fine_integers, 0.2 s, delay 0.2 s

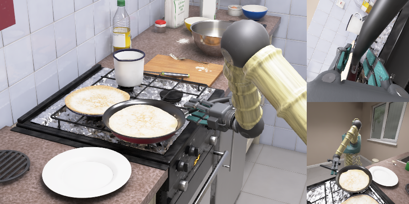R 164 -1056 80, 47 -88 -11, -22 1 -98, 44. Camera 869 371 904, -32 -83 -45, -93 36 1
16424,-105631,8018,-7326,20797,-19493,4443

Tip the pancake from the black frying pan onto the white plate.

16738,-106099,8181,-7325,20810,-19503,4440
